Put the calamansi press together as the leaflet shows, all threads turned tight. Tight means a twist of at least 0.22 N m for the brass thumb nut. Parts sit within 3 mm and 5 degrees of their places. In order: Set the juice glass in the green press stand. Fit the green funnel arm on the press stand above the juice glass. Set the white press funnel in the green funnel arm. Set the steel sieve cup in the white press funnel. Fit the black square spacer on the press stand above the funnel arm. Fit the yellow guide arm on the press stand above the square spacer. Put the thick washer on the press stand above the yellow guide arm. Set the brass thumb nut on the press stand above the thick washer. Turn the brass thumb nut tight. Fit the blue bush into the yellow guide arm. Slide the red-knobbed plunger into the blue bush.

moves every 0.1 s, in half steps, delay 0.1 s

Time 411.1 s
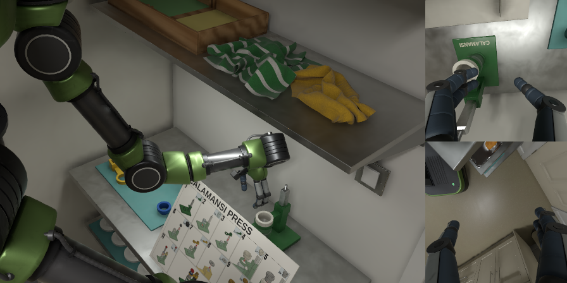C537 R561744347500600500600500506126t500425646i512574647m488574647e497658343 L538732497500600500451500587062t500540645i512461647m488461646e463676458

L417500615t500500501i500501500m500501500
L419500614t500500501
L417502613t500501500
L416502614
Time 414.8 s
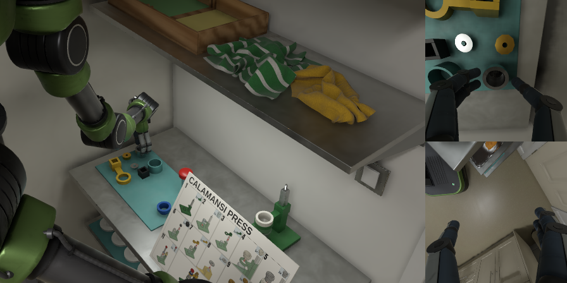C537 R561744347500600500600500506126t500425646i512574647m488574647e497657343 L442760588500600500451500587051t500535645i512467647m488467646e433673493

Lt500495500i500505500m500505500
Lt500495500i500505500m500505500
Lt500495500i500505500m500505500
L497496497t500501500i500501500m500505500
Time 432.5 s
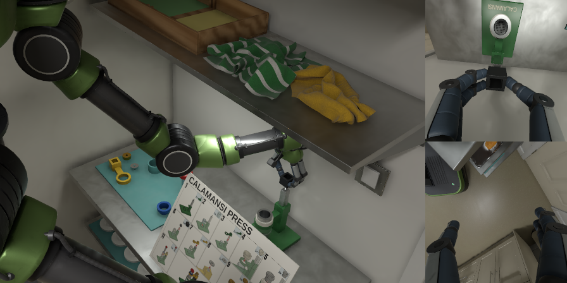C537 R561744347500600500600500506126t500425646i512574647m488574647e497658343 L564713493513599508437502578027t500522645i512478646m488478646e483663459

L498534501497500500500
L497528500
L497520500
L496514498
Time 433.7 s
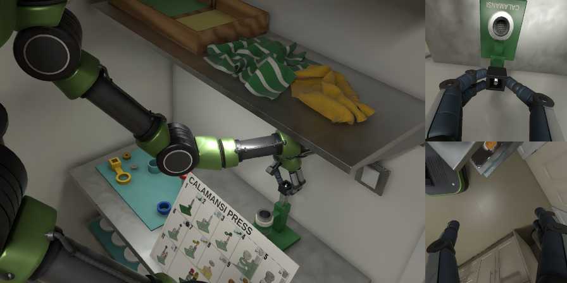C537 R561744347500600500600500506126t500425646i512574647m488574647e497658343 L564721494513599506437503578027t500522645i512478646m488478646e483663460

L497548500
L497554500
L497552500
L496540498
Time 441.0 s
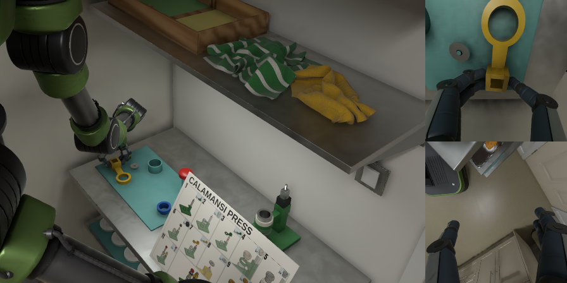C537 R560744347500600500600500506126t500425646i512574647m488574647e497657343 L420763568491598515415500448035t500527645i512476647m488475646e429675489

Lt500501500i500500499m500501500
Lt500490497i500509497m500507498
Lt500478492i500517494m500515495
Lt500470487i500523491m500522491
L499492498i500523491
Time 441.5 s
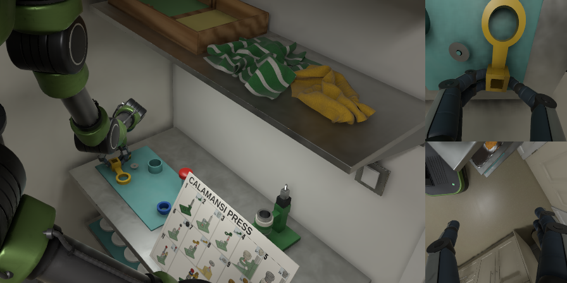C537 R560744347500600500600500506126t500425646i512574647m488574647e497657343 L420763568491598515415500448030t500525645i512478646m488478646e429675489

L499484498i500524491m500522492
L499474498
L499468498
L499470498
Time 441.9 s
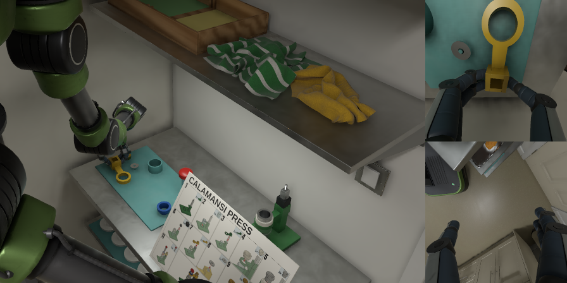C537 R560744347500600500600500506126t500425646i512574647m488574647e497657343 L420761568491598515415500448030t500524644i512478647m488478646e429676489

L499478498
hold
hold
hold
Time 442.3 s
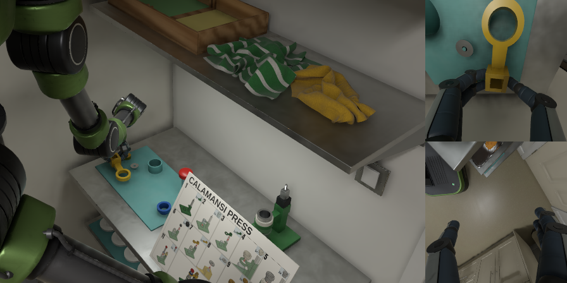C537 R560744347500600500600500506126t500425646i512574647m488574647e497657343 L420758568491598515415500448030t500524644i512478647m488478646e429676487

L497484497
L497470497
L497446497
L497422497
L499400496504500499500
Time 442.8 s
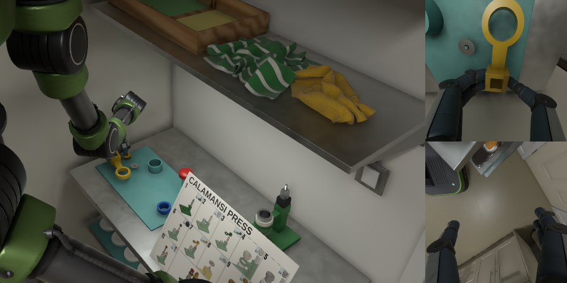C537 R560744347500600500600500506126t500425646i512574647m488574647e497657343 L420753568491598515415500448030t500524644i512478647m488478646e428677485

L505386493511502501500
L521386487520508499500
L541392478526512499500
L572412467524520498500
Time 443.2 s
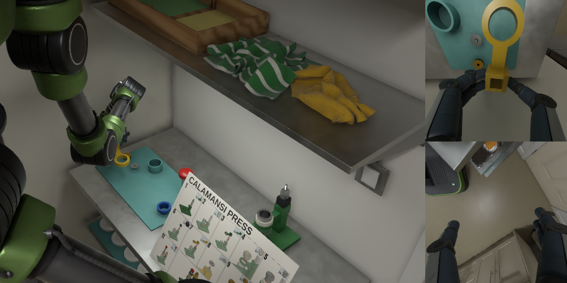C537 R560744347500600500600500506126t500425646i512574647m488574647e497657343 L421738568491597520414503449030t500524644i512478647m488478646e428679480

L597434457520526499500
L617456453514532498500
L626468450512536498500
L630474449507536496500
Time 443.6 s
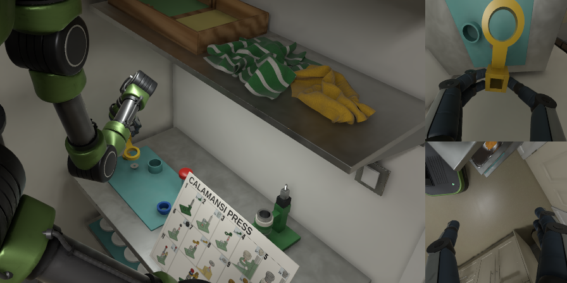C537 R560744347500600500600500506126t500425646i512574647m488574647e497657343 L435726563495594533408509461030t500524644i512478647m488478646e429683469

L632478448506536495500
L632478448503536495500
L632478448503536495500
L632476448503536495500
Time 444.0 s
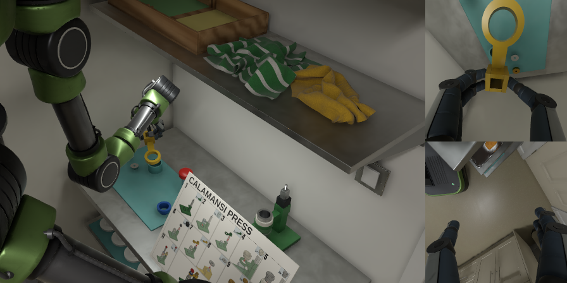C537 R560744347500600500600500506126t500425646i512574647m488574647e497657343 L460722555504592538402512483030t500524644i512478647m488478646e432683463

L631476447503538495500
L631476444502538496500
L628476441500538497500
L626476435497538497500
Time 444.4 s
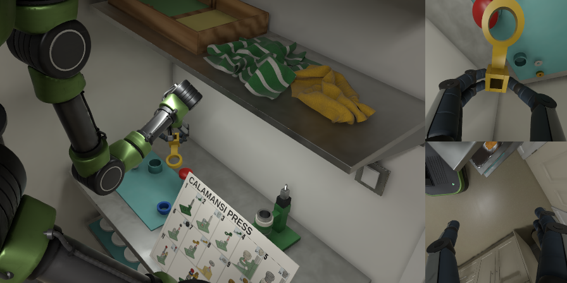C537 R560744347500600500600500506126t500425646i512574647m488574647e497657343 L482719547514592538401513504030t500524644i512478647m488478646e436683462

L622476430497538497500t500474489m500523491
L618476423497538497500
L616474420499538498500
L613474414499538498500
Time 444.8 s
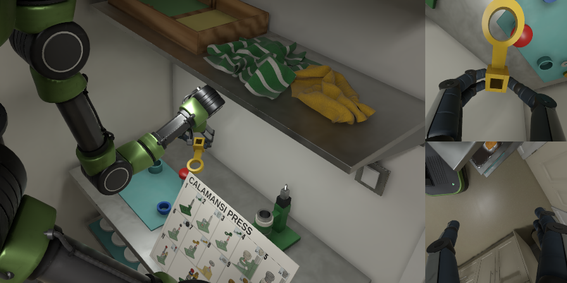C537 R561744347500600500600500506126t500425646i512574647m488574647e497657343 L500716538521592533404514522030t500524644i512478647m488478646e440683462

L611474411499538498500
L609474409499538498500
L609476409500538500500
L609474409500538500500
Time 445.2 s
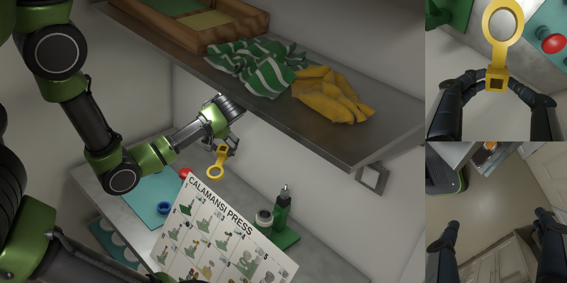C537 R561744347500600500600500506126t500425646i512574647m488574647e497657343 L520712524528592528410515542030t500524644i512478647m488478646e446681461

L609476409498540504500
L611476411497538505500
L609478412497538508500
L603484420496532511500
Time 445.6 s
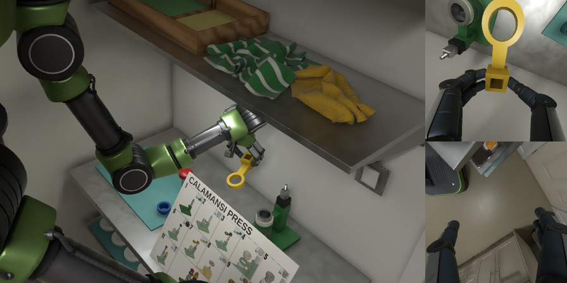C537 R561744347500600500600500506126t500425646i512574647m488574647e497658343 L538709510532592521421513561030t500524644i512478647m488478646e456679460

L592492432496528514500
L571498450495522515500
L553500463493516516500
L542502472491512521500
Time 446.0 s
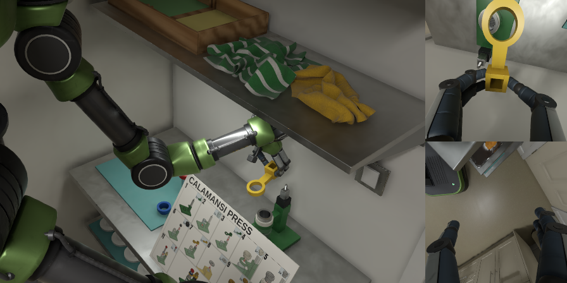C537 R561744347500600500600500506126t500425646i512574647m488574647e497658343 L555708498528595514432509573030t500524644i512478647m488478646e469673459

L540504476491510526500
L536504480492508525500
L528504484493506519500
L517502489496504511500
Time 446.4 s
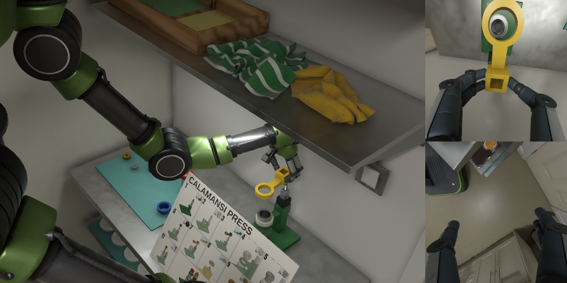C537 R561744347500600500600500506126t500425646i512574647m488574647e497658343 L563709494514599508436503577030t500524644i512478647m488478646e482664460

hold
hold
hold
hold
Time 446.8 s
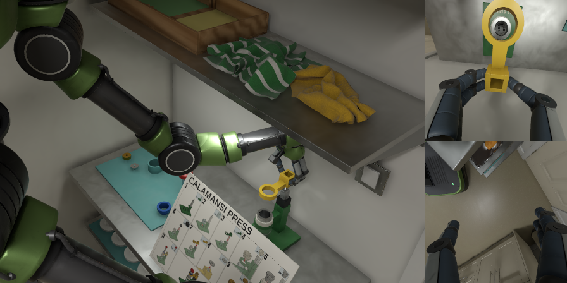C537 R561744347500600500600500506126t500425646i512574647m488574647e497658343 L564710493511599506437502578030t500524644i512478647m488478646e484662460

hold
L497504500
L498514501498500501500
L498526501
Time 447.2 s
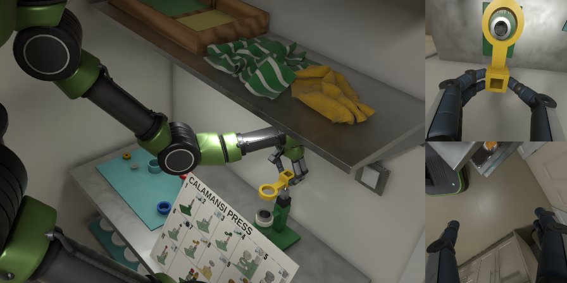C537 R561744347500600500600500506126t500425646i512574647m488574647e497658343 L564710493511599506437502578030t500524644i512478647m488478646e484662460

L497532500
L496530498
L496524498
L496518498
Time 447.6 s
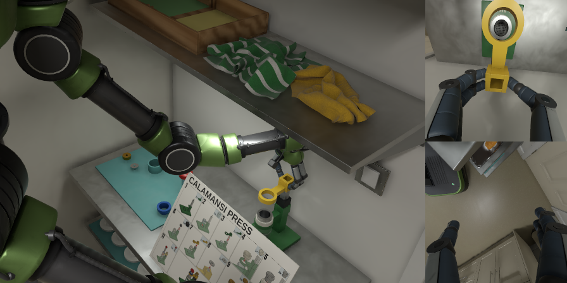C537 R561744347500600500600500506126t500425646i512574647m488574647e497658343 L564716493511599506437502578030t500524644i512478647m488478646e484662460

L497514500
hold
hold
hold
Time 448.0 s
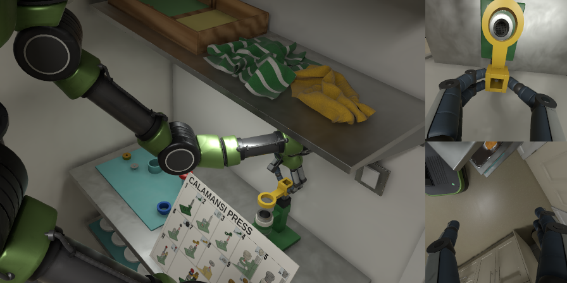C537 R561744347500600500600500506126t500425646i512574647m488574647e497658343 L564719493511599506437503578030t500524644i512478647m488478646e484662460

Lt500474490i500525490
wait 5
L496494498
hold
hold
hold
L496504498
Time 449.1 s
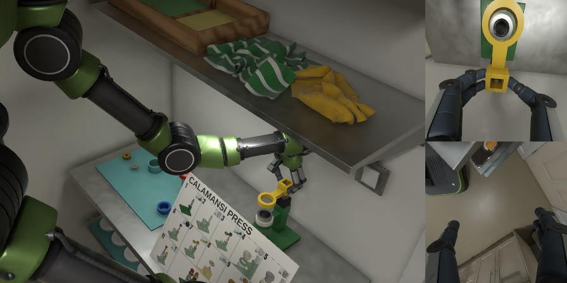C537 R561744347500600500600500506126t500425646i512574647m488574647e497658343 L564718493511599506437503578030t500525644i512478647m488478646e484662460

L496514498498500501500
L496526498
L497532500
L497528500
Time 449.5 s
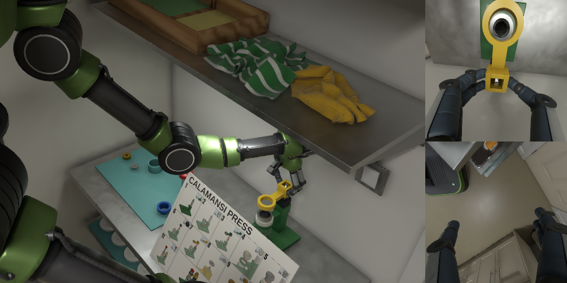C537 R561744347500600500600500506126t500425646i512574647m488574647e497658343 L564722493510599505437503578030t500525644i512478647m488478646e484662460

L496520498
L496510498
hold
hold
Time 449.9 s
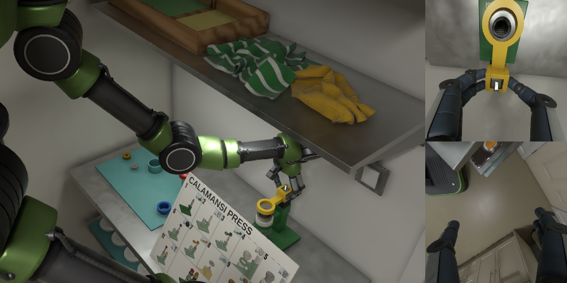C537 R561744347500600500600500506126t500425646i512574647m488574647e497658343 L564725493510599505437503578030t500525644i512478647m488478646e484662460

hold
Lt500486496i500513496m500512496
Lt500499500i500501500m500501500
L496496498t500501500i500499500m500499500
L496494498t500503500i500497500m500498500
L497494500t500503500i500497500m500497500
L497492500t500506500i500492499m500493500
L497484500
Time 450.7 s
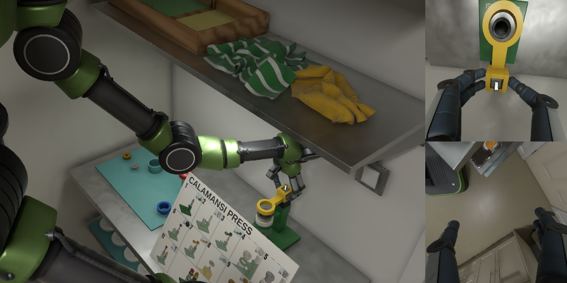C537 R561744347500600500600500506126t500425646i512574647m488574647e497658343 L564725493510599505437503578036t500528645i512475647m488475646e484662460

L497474500t500503500
L497450500t500501501i500498500
L496432501502500499500
L485424505
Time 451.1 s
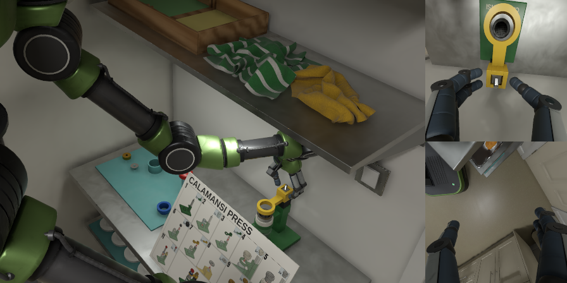C537 R561744347500600500600500506126t500425646i512574647m488574647e497658343 L564721493510599505437503578047t500533645i512468646m488469646e484662460

L472436513502500496500
L448462529
L426490542500500500500
L405510558498500504500
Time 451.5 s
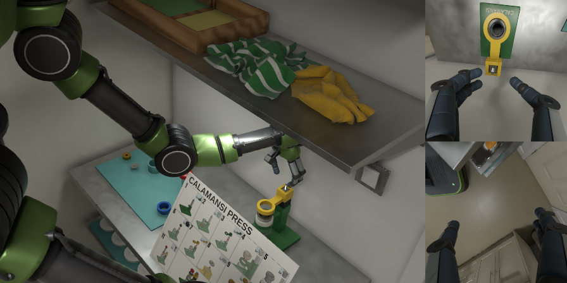C537 R561744347500600500600500506126t500425646i512574647m488574647e497658343 L560711496512599506437503578047t500533646i512468646m488469646e478667461

L391522567498500507500t500497500i500504500m500503500
L382528572498500507500t500495499
L378530573498500507500t500497500i500503500
L378530573t500494498i500504499m500504499
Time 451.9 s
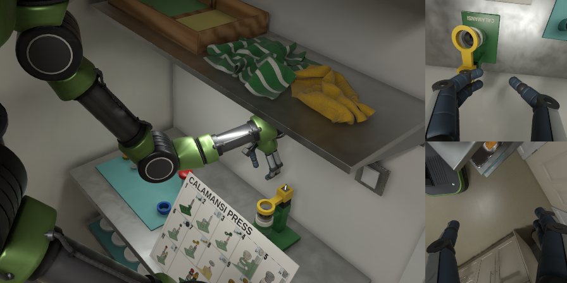C537 R560744347500600500600500506126t500425646i512574647m488574647e497658343 L542714506509599504437502578041t500529645i512471646m488471646e465674463

L378528573498500504500t500501500i500501500m500501500
L379528571
L378528573500500503500i500499501
L378530573501500504500
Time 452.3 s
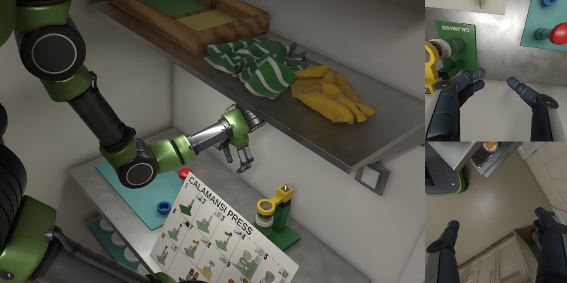C537 R560744347500600500600500506126t500425646i512574647m488574647e497658343 L525718516507600503437502578039t500529645i512472646m488472646e455678464

L377530571
L378528570500500503500
L378528570500500503500
L379528571498500504500
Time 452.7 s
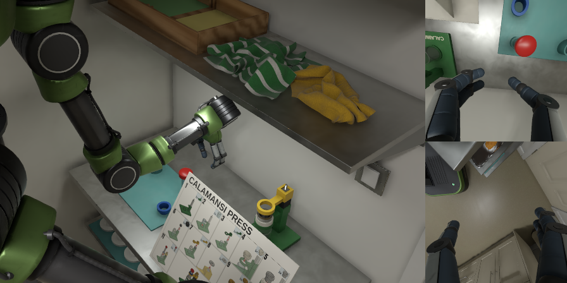C537 R560744347500600500600500506126t500425646i512574647m488574647e497657343 L502724529506600503437502578041t500530645i512472647m488472646e441682462

L378528573
L378530573
L378530573501500504500
L379530571
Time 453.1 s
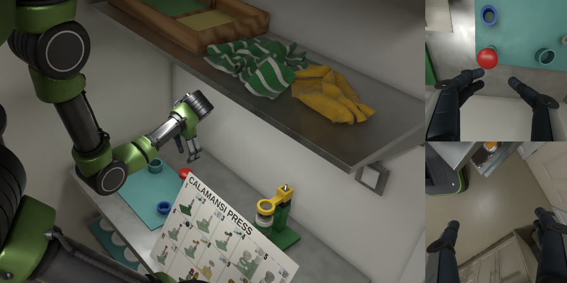C537 R560744347500600500600500506126t500425646i512574647m488574647e497657343 L485728539505600501437502578041t500530645i512472647m488472646e435683462

L379528571501500504500
L378528570
L378528570500500503500
L379532571500500503500
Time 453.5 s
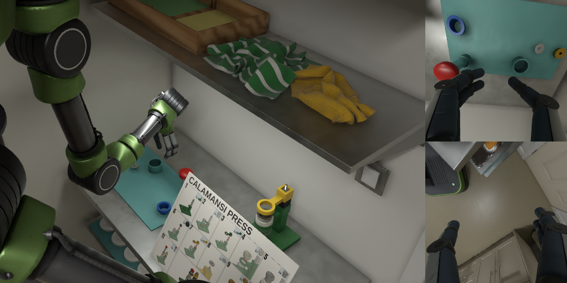C537 R560744347500600500600500506126t500425646i512574647m488574647e497657343 L463734552503600501437501578041t500530645i512472647m488472646e431684462

L382538569500498503500
L391558564501500504500
L408576555
L433590539500500503500
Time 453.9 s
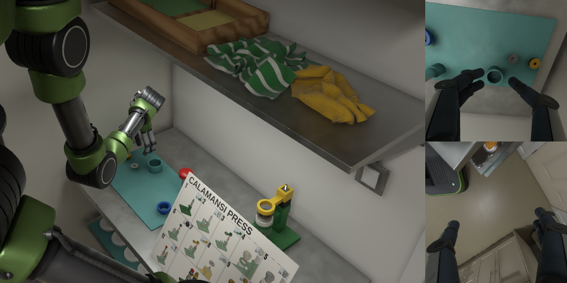C537 R560744347500600500600500506126t500425646i512574647m488574647e497657343 L444742563501600500437501578041t500530645i512472647m488472646e429683467

L459590522
L479572510
L491552502
L497526500
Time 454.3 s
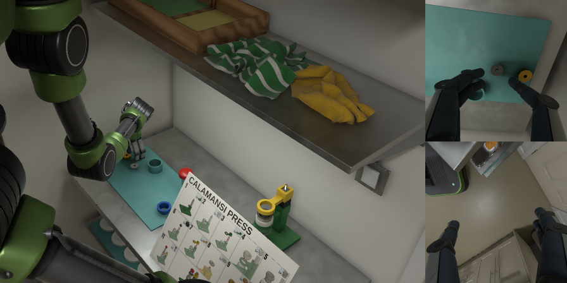C537 R560744347500600500600500506126t500425646i512574647m488574647e497657343 L437754567500600499437501578041t500530645i512472647m488472646e429682471

L497512497
hold
hold
hold
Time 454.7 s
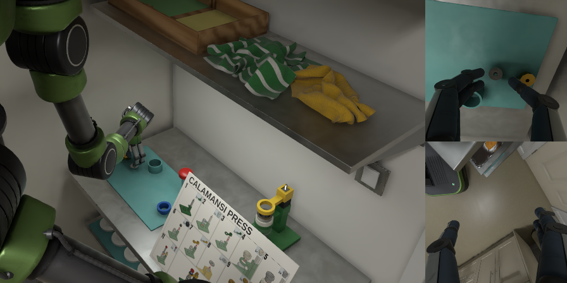C537 R560744347500600500600500506126t500425646i512574647m488574647e497657343 L437758567500600500437500578041t500530645i512472647m488472646e429682472

hold
hold
hold
L500498497
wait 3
L499504498
L498512501
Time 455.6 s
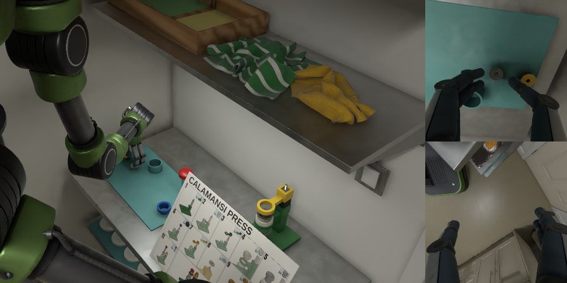C537 R560744347500600500600500506126t500425646i512574647m488574647e497657343 L437758567500600500437500578041t500530645i512472647m488472646e429682472

L500526503
L500536503
L500534503
L500526500
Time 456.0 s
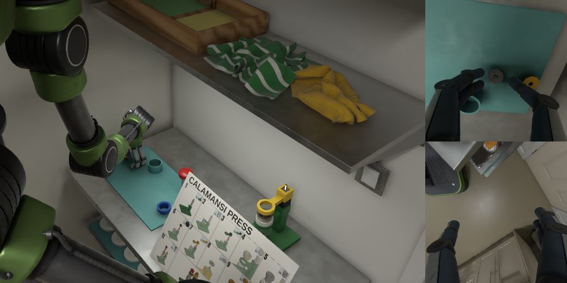C537 R560744347500600500600500506126t500425646i512574647m488574647e497657343 L437763568500600500437500578041t500530645i512472647m488472646e429681473

L500514500
hold
hold
Lt500497500i500505499m500504500
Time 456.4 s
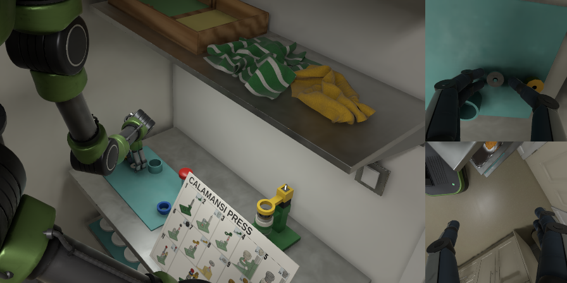C537 R560744347500600500600500506126t500425646i512574647m488574647e497657343 L437765568500600500437500578041t500530645i512472647m488472646e430681475

Lt500496500
Lt500496500i500505500m500504500
Lt500496500i500504500m500504500
Lt500496500i500504500m500504500
Lt500496500i500505500m500504500
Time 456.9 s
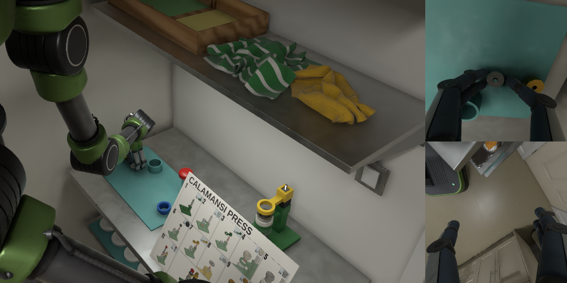C537 R560744347500600500600500506126t500425646i512574647m488574647e497657343 L438765568500600500437500578030t500525645i512478646m488477646e430681475

Lt500496500i500505500m500504500
Lt500496500i500504500m500504500
Lt500501500i500499500m500504500
Li500499500m500501500
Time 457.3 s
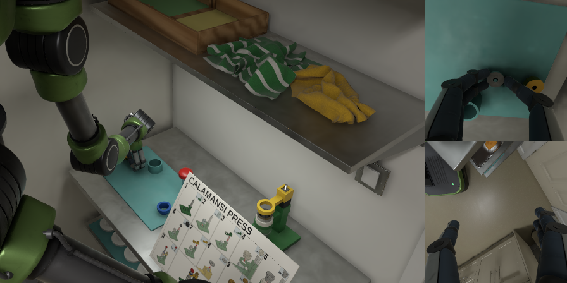C537 R560744347500600500600500506126t500425646i512574647m488574647e497657343 L438765568500600500437500578023t500522645i512481647m488481647e430681475

Lt500497499i500503499m500501499
Lt500492498i500506499m500503499
Lt500494499i500505499
L499494498i500505499m500504499
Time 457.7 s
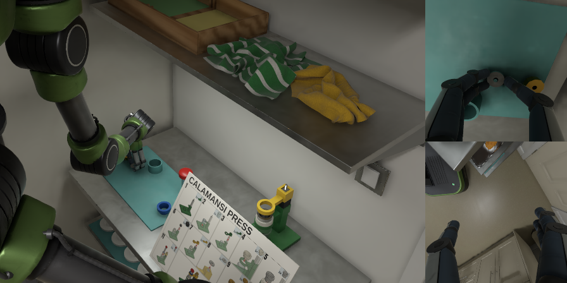C537 R560744347500600500600500506126t500425646i512574647m488574647e497657343 L438765568500600500437500578023t500521645i512481647m488482646e430681475

L499488498t500495499
L497476497i500506498
L497468497m500504499
L496466498
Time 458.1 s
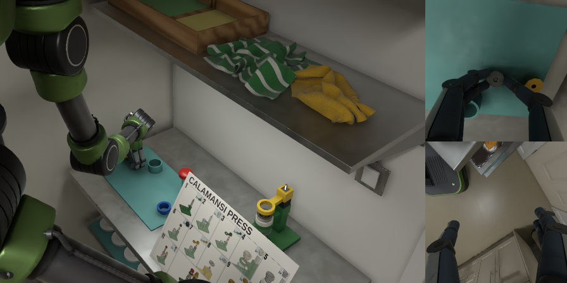C537 R560744347500600500600500506126t500425646i512574647m488574647e497657343 L438764568500600500437500578022t500521645i512481647m488482646e429681474

L497474500
L497484500
hold
L499496498
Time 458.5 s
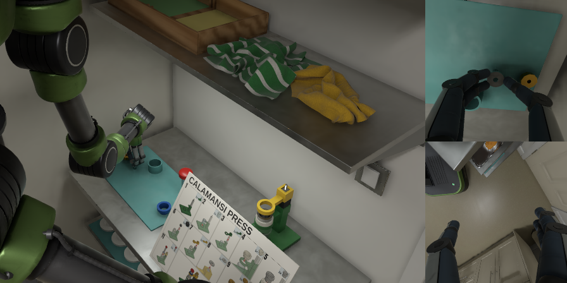C537 R560744347500600500600500506126t500425646i512574647m488574647e497657343 L437760568500600500437500578022t500521645i512482647m488482646e429681473

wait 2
L503490495
L511478491
L525460484
L539442475
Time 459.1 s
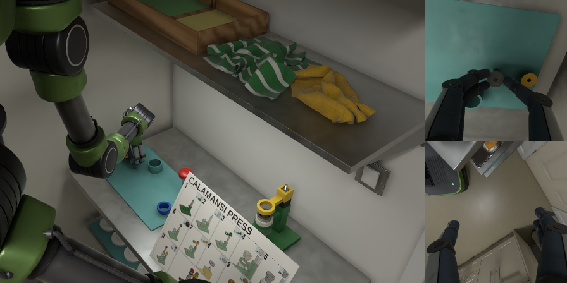C537 R560744347500600500600500506126t500425646i512574647m488574647e497657343 L438759568500600500437500578022t500521645i512482647m488482646e429682472

L552426469
L561414464
L569414457t500493498i500506498m500504499
L575418452i500507498m500505499
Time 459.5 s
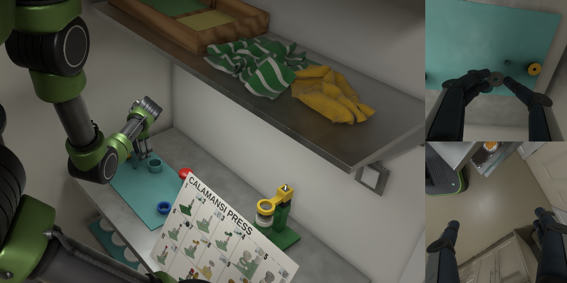C537 R560744347500600500600500506126t500425646i512574647m488574647e497657343 L447746563500600500437500578022t500521645i512482647m488482646e430683467

L584424444t500492497m500506498
L593430436
L601440427
L604446422i500508497
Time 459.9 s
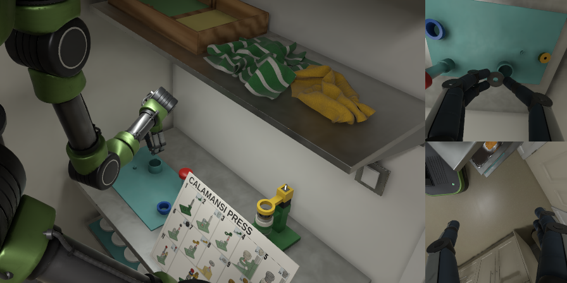C537 R560744347500600500600500506126t500425646i512574647m488574647e497657343 L459735556500600501437500578021t500520645i512482647m488483646e432683465

L607452419
L610454419
L610454419
L610454419
